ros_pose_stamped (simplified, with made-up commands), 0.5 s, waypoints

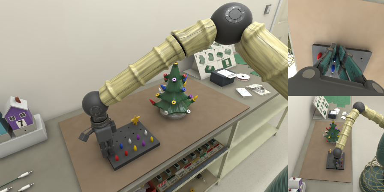R 620 316 912, 0 0 -100, 100 -7 0, 11. Base. Camera 126 377 1466, 76 -37 -54, -47 -88 -5
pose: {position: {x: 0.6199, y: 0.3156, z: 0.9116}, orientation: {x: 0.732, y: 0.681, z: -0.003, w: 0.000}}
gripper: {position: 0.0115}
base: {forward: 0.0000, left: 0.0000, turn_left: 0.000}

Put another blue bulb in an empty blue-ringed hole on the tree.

pose: {position: {x: 0.6211, y: 0.2684, z: 0.9799}, orientation: {x: 0.731, y: 0.681, z: 0.025, w: 0.022}}
gripper: {position: 0.0000}
base: {forward: 0.0001, left: 0.0000, turn_left: 0.000}
